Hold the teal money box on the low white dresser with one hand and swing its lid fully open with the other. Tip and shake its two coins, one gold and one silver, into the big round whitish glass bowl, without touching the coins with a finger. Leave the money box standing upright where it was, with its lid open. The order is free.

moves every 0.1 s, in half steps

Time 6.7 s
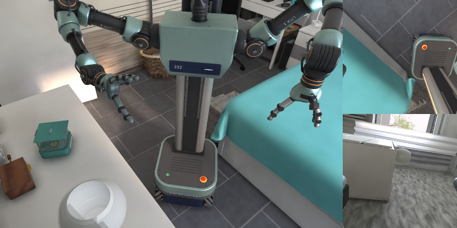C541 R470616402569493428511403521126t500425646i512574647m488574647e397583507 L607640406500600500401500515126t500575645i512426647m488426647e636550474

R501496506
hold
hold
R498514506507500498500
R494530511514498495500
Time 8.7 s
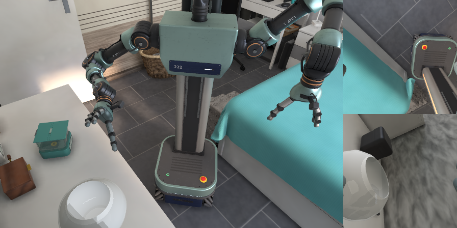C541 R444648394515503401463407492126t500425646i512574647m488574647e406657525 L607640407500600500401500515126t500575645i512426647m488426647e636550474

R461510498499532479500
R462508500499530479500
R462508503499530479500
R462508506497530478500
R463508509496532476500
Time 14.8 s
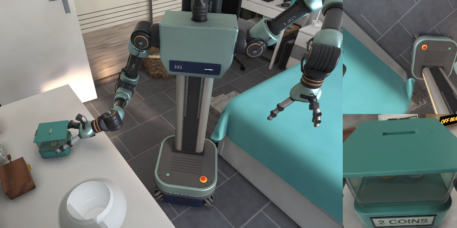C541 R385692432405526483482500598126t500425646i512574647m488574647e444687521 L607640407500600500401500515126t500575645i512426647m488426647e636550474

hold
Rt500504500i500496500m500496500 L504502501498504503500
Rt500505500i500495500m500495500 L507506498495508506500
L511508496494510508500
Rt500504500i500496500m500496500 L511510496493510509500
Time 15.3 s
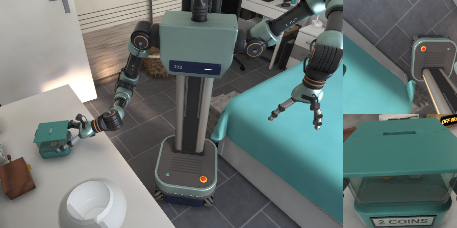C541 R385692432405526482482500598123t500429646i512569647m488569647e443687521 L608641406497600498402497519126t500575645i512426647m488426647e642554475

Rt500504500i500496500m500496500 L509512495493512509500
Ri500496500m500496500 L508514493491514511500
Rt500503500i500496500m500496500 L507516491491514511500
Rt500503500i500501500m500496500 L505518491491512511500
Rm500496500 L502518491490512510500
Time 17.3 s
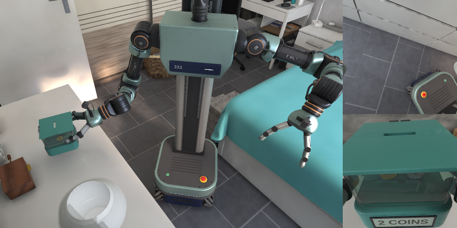C541 R400672423413526459458500591104t500441647i512563647m488562647e449689520 L596658387453581465425484564126t500575645i512426647m488426647e664631473

R571456461500462500500 L462502480485506509500
R572456460500462500500 L459502481484506510500
R572454457499462502500 L459500481483506509500
R573452458497462500500 L458498482484506508500
R572454460497462500500 L456492481485504509500
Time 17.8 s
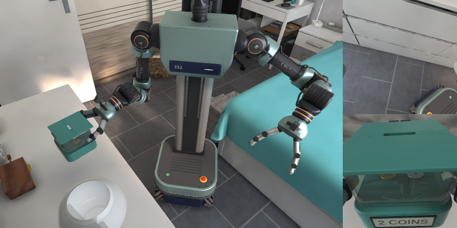C541 R421660411432526432429500571104t500441647i512563647m488562647e465693514 L585658381445571457430488570126t500575645i512426647m488426647e655650468

R570456459499462502500 L456490481485504509500
R570458459500462500500 L454488484484504510500
R573458458498460499500 L452486483484502510500
R572466457498460499500 L452484483485502509500
R570470456498462499500 L451482485485502509500
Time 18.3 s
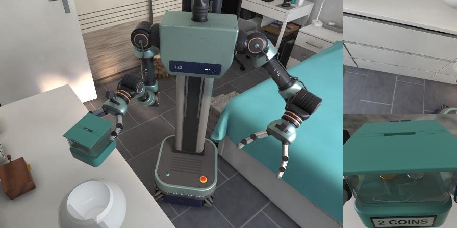C541 R441650399460526412409500541104t500441647i512563647m488562647e476692503 L572655376437560450433492574126t500575645i512426647m488426647e641665463

R569476455500462500500 L450480486485502509500
R570482453499462502500i500478502m500473501 L449478488485502509500
R569488450498462499500 L447474489485502509500
R569494450498460499500 L449470491487500507500
R568496449498460499500 L448468492488500509500
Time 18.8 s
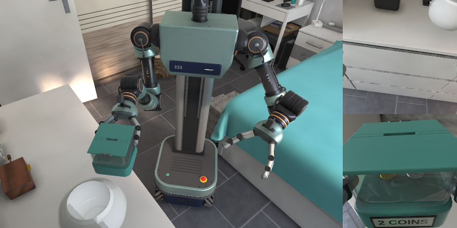C541 R461646385492526404400499508104t500441647i512562647m488562647e479690492 L559649371432547444435496575126t500575645i512426647m488426647e623675457

R568498449498462499500 L448466492487502510500
R568498449500462500500 L449466493487500510500
R571498449500460500500 L448462495488500509500
R569498447498460499500 L448460498488500509500
R566498448500462497500 L452462500491500508500
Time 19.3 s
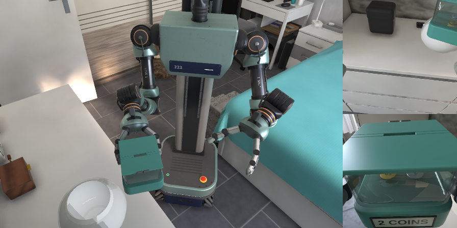C541 R478646372523526406403499476104t500441647i512562647m488562647e478686480 L546641369429536440435499576126t500575645i512426647m488426647e601680453

R569498447501462498500 L456462501491500508500
R571498449500462500500 L460464502492500507500
R567498451498464499500 L469470504493500505500
R561498454498466499500 L476476504493500505500
R546498465501472498500 L488486503
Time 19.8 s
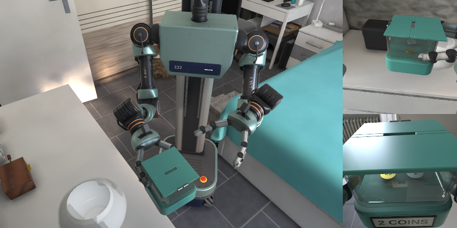C541 R499646356556526421418499442104t500441647i512562647m488562647e477678466 L534631369427526437435500576126t500575645i512426647m488426647e585680451

R533498477501480498500
R515498491
R506498499
hold
hold
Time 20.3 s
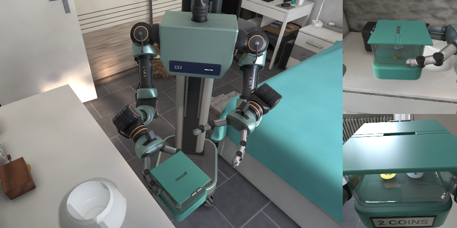C541 R503646353562526426424500435104t500441647i512562647m488562647e477674462 L534631369427526437435500576126t500575645i512426647m488426647e585680451

hold
R500496503
hold
R499494504 L501496506
R499494504
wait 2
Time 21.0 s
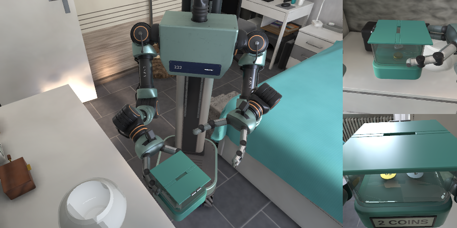C541 R503646353562526426424500435104t500441647i512562647m488562647e477674462 L534631369427526437435500576126t500575645i512426647m488426647e585680451

L489508491502500501500
L477518477502502501500
L466528463502502501500
L460534454503502502500
L462526458
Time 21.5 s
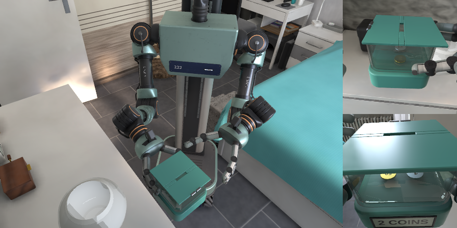C541 R503646353562526426424500435104t500441647i512562647m488562647e477674462 L526638359425526439436497577126t500575645i512426647m488426647e578679451

L466516466
L470506474500500500500
L473500476
L482488484
L490474490
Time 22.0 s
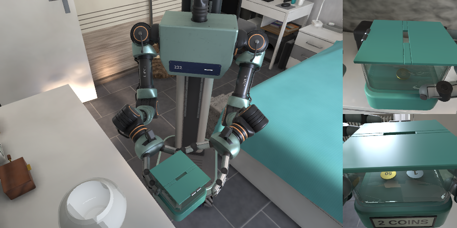C541 R503646353562526426424500435104t500441647i512562647m488562647e477674462 L519638352425526440437497577126t500575645i512426647m488426647e571675448

Ri500479502m500472502 L500462487
L508448481499500502500
L517438475
L525428471
L530428468
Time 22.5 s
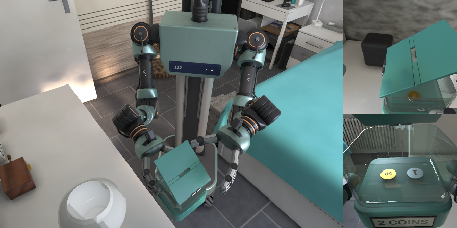C541 R503646353562526426424500435104t500441647i512562647m488562647e477674462 L523623345425526440437497578126t500575645i512426647m488426647e574666437

L533430465
L539440457
L544450451
L548464446
L548476446
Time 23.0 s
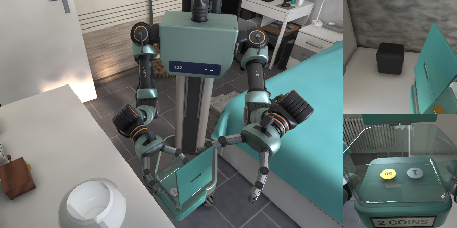C541 R503646353562526426424500435104t500441647i512563647m488562647e477674462 L533611333424526440437497578126t500575645i512426647m488426647e584651425

L540488455
L528496471t500499500
L515498487
L504498498
Lt500501500
hold
